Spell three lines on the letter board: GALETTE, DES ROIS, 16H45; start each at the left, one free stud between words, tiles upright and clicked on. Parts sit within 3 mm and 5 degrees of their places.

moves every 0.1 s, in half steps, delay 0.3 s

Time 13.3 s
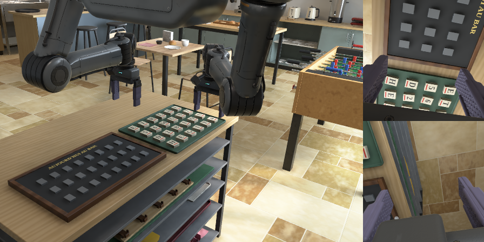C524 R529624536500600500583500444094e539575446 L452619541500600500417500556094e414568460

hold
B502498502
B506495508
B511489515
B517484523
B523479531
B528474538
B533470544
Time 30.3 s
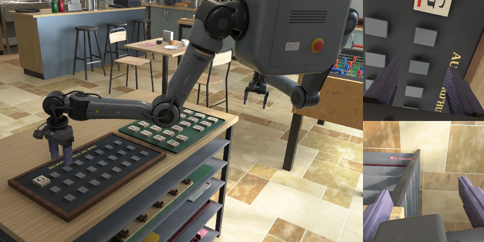C524 R604667674498600507593505463094e635620585 L402664510499600499416500555060e494617517

L554502591e541512510
L553502593e536510506
L553500593e530508504
L553500593e526504506
L552500592503498500500e521504507
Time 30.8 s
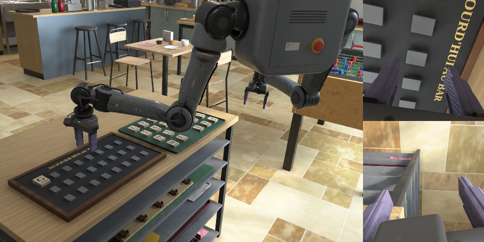C524 R604667674498600507593505463094e635620585 L416664533500600500416500554060e504621519

L554500591e516502506
L554500591e511502509
L552500592e505500512
L553500593500500500500e500500516
L553500593500498500500
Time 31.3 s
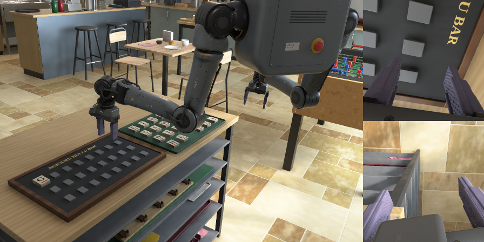C524 R604667674498600507593505463094e635620585 L431664559500600500415500553060e511622520

L553500593
L552500592
L553500593
L554500591
L554500591501498498500
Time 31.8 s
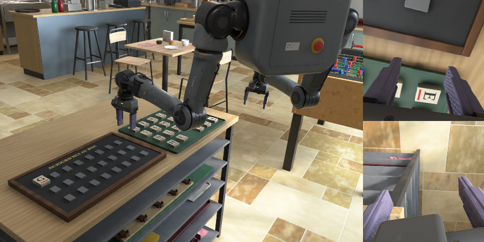C524 R604667674498600507593505463094e635620585 L446664585499600500415500552060e511622524

L553498593
L553498593
L553500593
L553500593
L553500593
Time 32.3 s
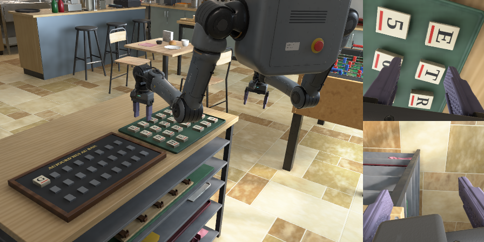C524 R604667674498600507593505463094e635620585 L462664613500600500414500551060e509619539

L553500593500498500500
L556500593
L553502590
L548508581
L539512569
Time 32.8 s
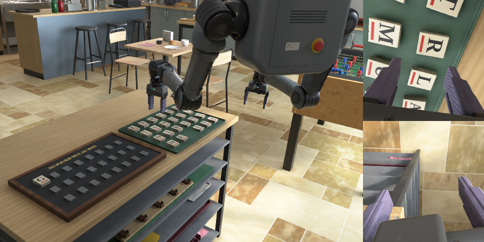C524 R604667674498600507593505463094e635620585 L476664636500600500414500551060e510614554

L527514546
L514516524
L505512507
hold
L500500500
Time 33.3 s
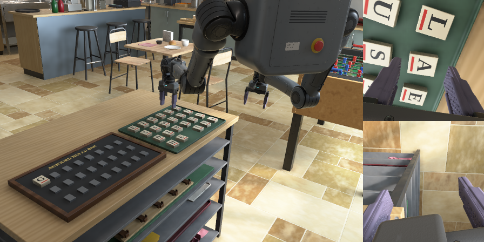C524 R604667674498600507593505463094e635620585 L488666656500600500414500551060e514605571

hold
L500502500
L500514500500498500500
L500528500
L500536500
L500536500500500500482
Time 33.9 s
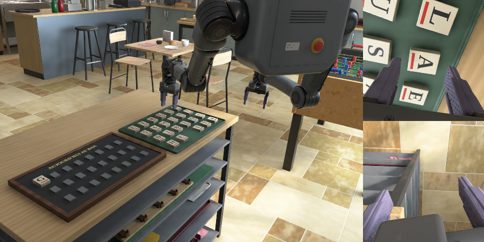C524 R604667674498600507593505463094e635620585 L488668657500600500414500551060e515604572

L500524500
L500510500
hold
hold
hold
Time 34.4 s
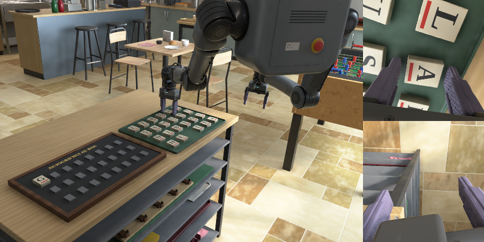C524 R604667674498600507593505463094e635620585 L488676657500600500413500550060e515602574

hold
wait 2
L500484500
L497464497
L485444477
L474434453
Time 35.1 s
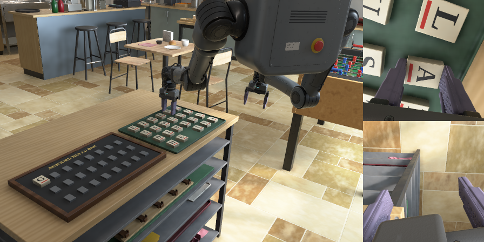C524 R604667674498600507593505463094e635620585 L488677657500600500413500550046e515602574

L460450429500502500500
L450474412
L447490404
L447498404
L444502405498502499500e486524432
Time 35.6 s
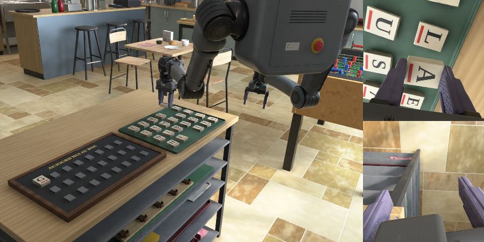C524 R604667674498600507593505463094e634620585 L483663648500600501414499550046e512610563

L444502405e487520435
L445500406
L445500406
L445502403
L444502405500502500500
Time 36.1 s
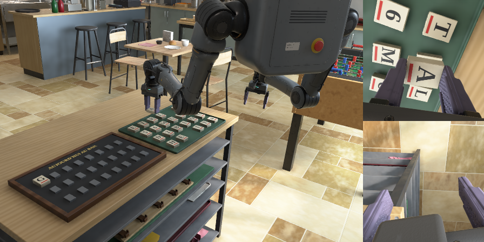C524 R604667674498600507593505463094e635620585 L468661622500600500414500551046e508618543

L445500406
L447500407
L445500406499502502500
L444500405
L445500406
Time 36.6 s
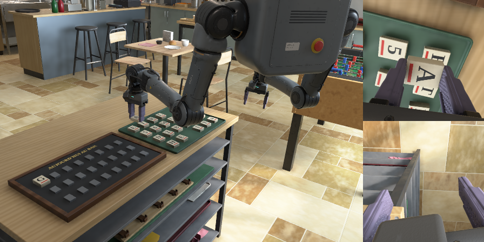C524 R604667674498600507593505463094e635620585 L451661593501600501415500552046e510622526

L445500406
L445500406e492498481
L445500406500502500500
L445500406
L445500406
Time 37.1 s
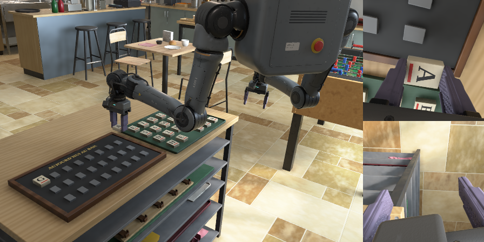C524 R604667674498600507593505463094e635620585 L435661566500600501415500553046e511622520

L445500406
L445500406499502502500
L445500406
L444500405
L444500405
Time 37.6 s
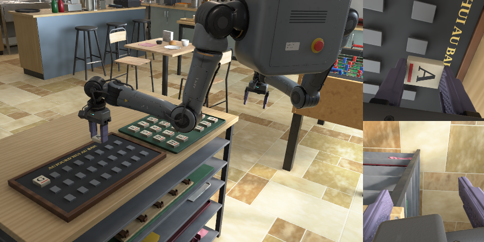C524 R604667674498600507593505463094e635620585 L420662540501600501416500554046e506621519

L445500406497502500500
L447502407
L447506407499500502490
L452516417
L462524433500502500500
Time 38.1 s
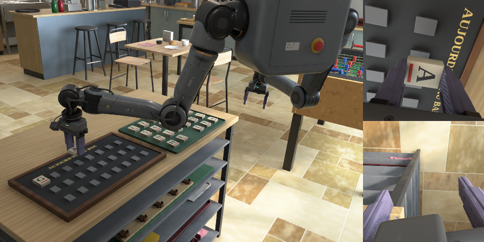C524 R604667674498600507593505463094e635620585 L406662516501600500416500555046e496618517

L478528464
L492528488
L500518500
hold
hold
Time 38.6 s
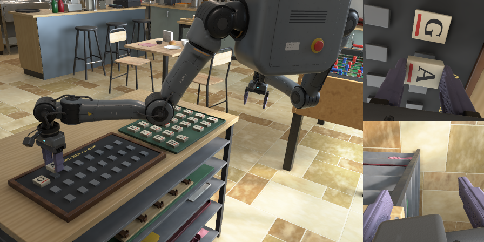C524 R604667674498600507593505463094e635620585 L395667496501600500417500556045e484612512

hold
hold
L500506500
L501512498499500502500
L501516498
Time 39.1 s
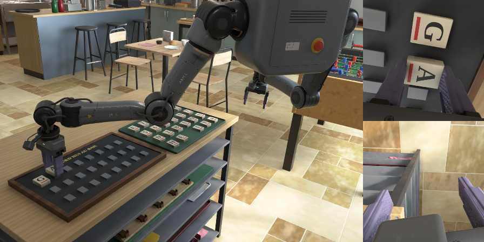C524 R604667674498600507593505463094e635620585 L395669496500600500417500556045e484612512

L503520500
L506522502
L513528503
L517532504
L523540503
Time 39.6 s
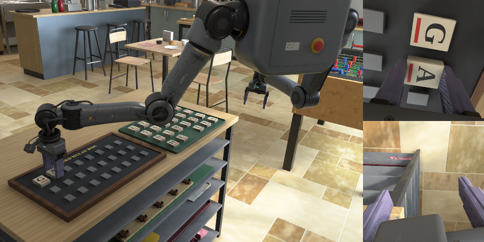C524 R604667674498600507593505463094e635620585 L395673496500600500417500556045e485612512

L525542505
hold
hold
L513520503
L504504501501500498515
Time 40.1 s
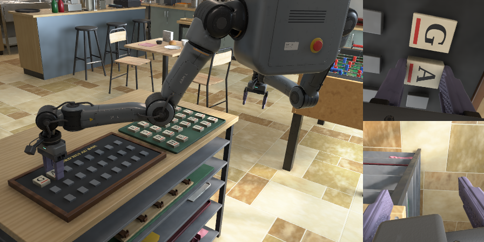C524 R603667674497600507593505463094e634620585 L395673496499600499417499556045e486613513

L502500501
hold
hold
hold
hold
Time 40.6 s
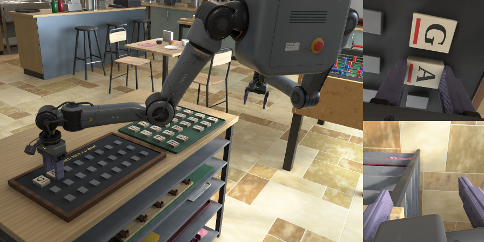C524 R604667674498600507593505463094e635620585 L395673496499600499417499556048e485613512

L500496500
L500482500
L503468505
L519462534
L538464567
L550478588
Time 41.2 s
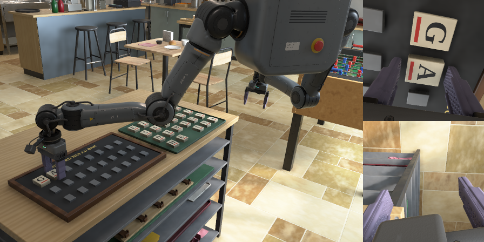C524 R604667674498600507593505463094e635620585 L395671496499600500417499556060e485612512

L555492594
L553498596e547520512
L553500596501502498500
L553500596
L555502597
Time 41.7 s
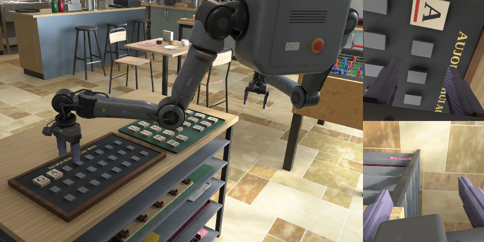C524 R604667674498600507593505463094e635620585 L405664514499600500417499556060e496618517

L555502594
L555500594
L553500596501502498500
L553500596
L553500596500502500500
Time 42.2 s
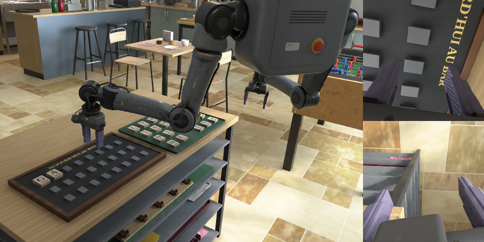C524 R604667674498600507593505463094e635620585 L422664544499600500418499557060e509622519

L553500596
L553500596
L553500596501502498500
L553500596
L553500596
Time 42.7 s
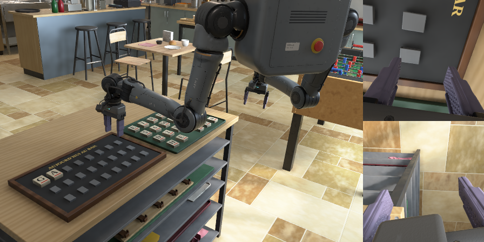C524 R604667674498600507593505463094e635620585 L437664570499600500418500558060e511622522

L552500594
L553500596
L553500596501502498500
L553498596
L555498597
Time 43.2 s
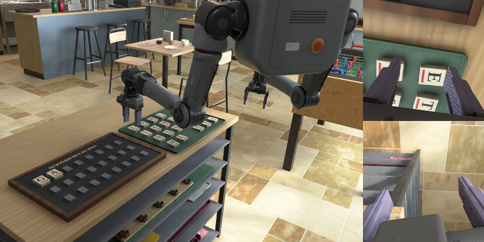C524 R604667674498600507593505463094e635620585 L451664594500600500419500558060e510622528

L555500597
L553502596500502500500
L553504593
L548508586
L543512574503502500500
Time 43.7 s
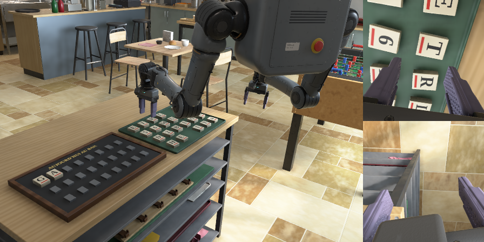C524 R604667674498600507593505463094e635620585 L467664624500600500419500559060e509617547

L527514548
L515516526
L505510509500500500500
hold
L500500500
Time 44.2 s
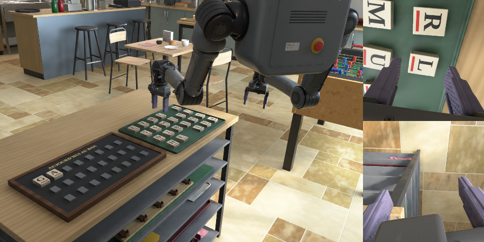C524 R605667674498600507593505463094e635620585 L478667643500600500420500560060e511612560

hold
hold
hold
L498516499
L498530499
L501538498e510496510
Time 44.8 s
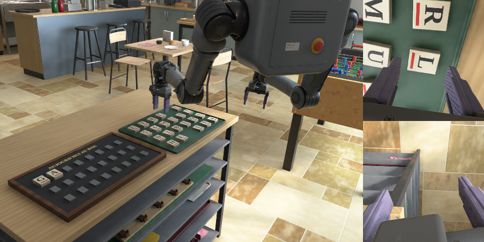C524 R604667674498600507593505463094e635620585 L479668644500600500420500560060e511612560

L500536500500500500482
L500522500
L500508500
L500504500
hold
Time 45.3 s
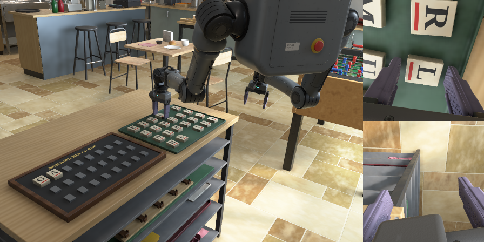C524 R605667674498600507593505463094e635620585 L479676643500600500420500560060e513611562

hold
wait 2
L500486500
L498466496
L484444482
L465434464500498500500
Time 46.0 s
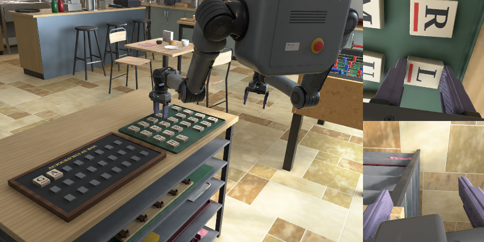C524 R604667674498600507593505463094e635620585 L478676643500600500420500560046e513611562

L447448441
L437472425
L432490419
L432498419
L434500417500498500500
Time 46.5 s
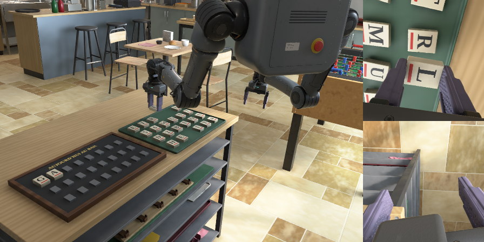C524 R604667674498600507593505463094e635620585 L468662631500600501420500560046e507615551

L436500414
L435502413
L436500414
L440500412
L442502411497498500500
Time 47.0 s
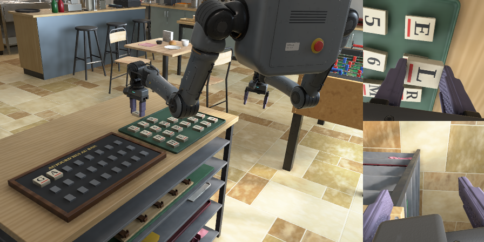C524 R604667674498600507593505463094e635620585 L449662608500600501419500559046e505619538

L443500409
L443500409500498500500
L446500409
L448500406
L451500405
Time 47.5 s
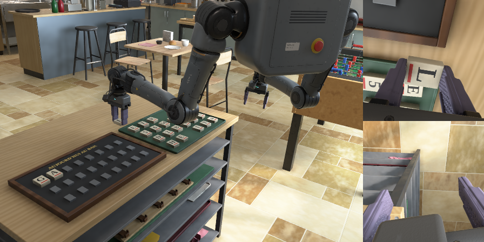C524 R604667674498600507593505463094e635620585 L435662585500600500419500558046e505620531

L451500405499498502500e486498476
L454500405e485496474
L456500402
L458500400
L459500402500498500500
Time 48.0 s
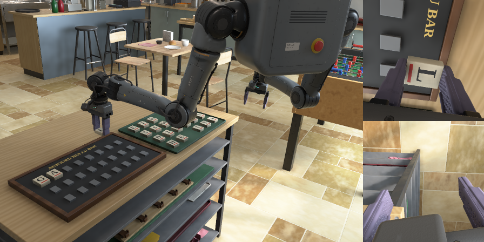C524 R604667674498600507593505463094e635620585 L419662556500600500418500557046e502620524

L462500401
L463500400
L467504398
L470508401499498502490
L474516412
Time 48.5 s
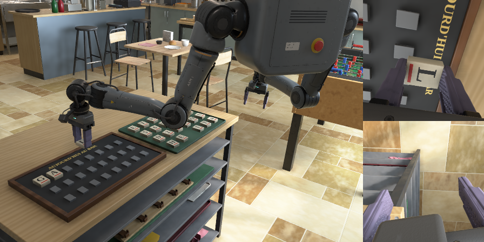C524 R604667674498600507593505463094e635620585 L409662531500600501418500557046e499619521

L482524428
L490528458
L496526486
L500516500
hold
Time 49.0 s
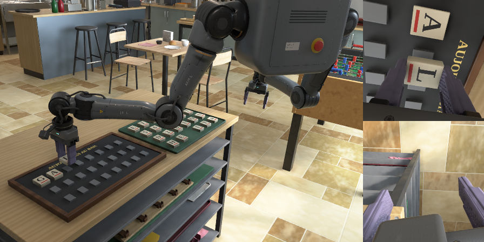C524 R604667674498600507593505463094e634620585 L402667507500600501417500556046e492616516

hold
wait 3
L500504500498498499500
L500510500
L501516498
L503520500
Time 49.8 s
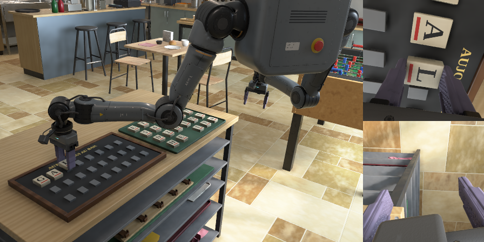C524 R604667674498600507593505463094e635620585 L402669507500600500417500556045e492616516

L506524502
L512526502
L516530503
L522538502
L523538503
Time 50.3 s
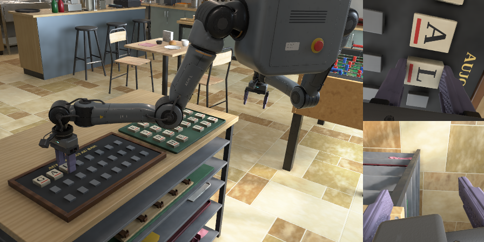C524 R604667674498600507593505463094e635620585 L402673507500600499417500555045e493616516

hold
hold
L513520503
L504504501501500498515
L502500501
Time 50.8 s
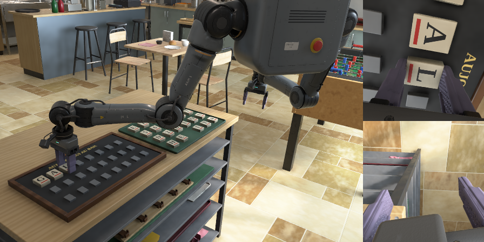C524 R603667674497600507593505463094e635620585 L402673507499600500417500555045e494617516

hold
hold
hold
hold
L498496499
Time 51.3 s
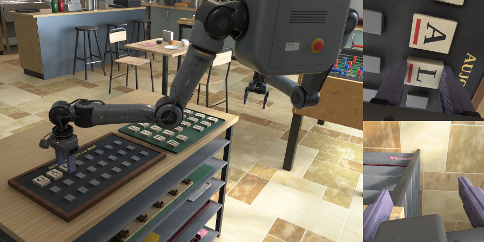C524 R604667674498600507593505463094e635620585 L402673507500600500417500555058e493617516

L500482500
L502468507
L518462535
L533464566
L545478587
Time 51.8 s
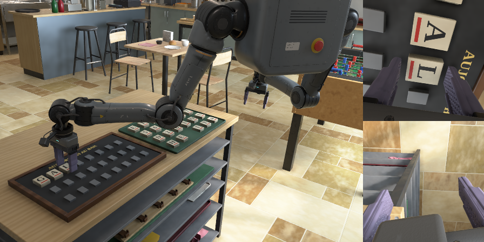C524 R604667674498600507593505463094e635620585 L403670507500600500417500555060e493617516

L547492593
L548498596e533510507
L546500598501498498500
L548502596
L548502596
